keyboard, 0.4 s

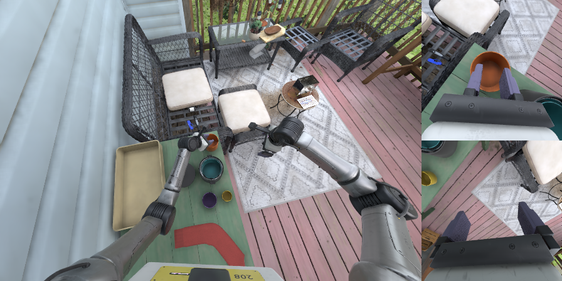R 244 589 242, -8 99 14, 30 -11 95, 94. L -14 760 341, 57 68 45, 61 0 -79, 36. Base. Camera 874, 0 92 40, 100 0 0

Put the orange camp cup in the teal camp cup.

L> d13 f22 w9
